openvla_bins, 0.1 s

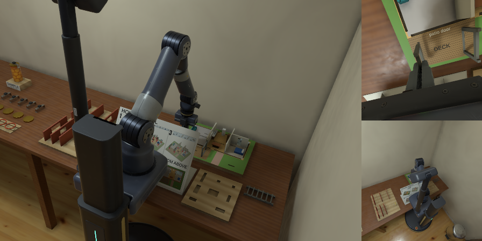R 21 65 1591, -8 82 57, 91 29 -29, 5. Base. Camera 1062, 8 -81 -57

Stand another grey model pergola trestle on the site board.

128 131 130 128 128 128 0 128 128 128
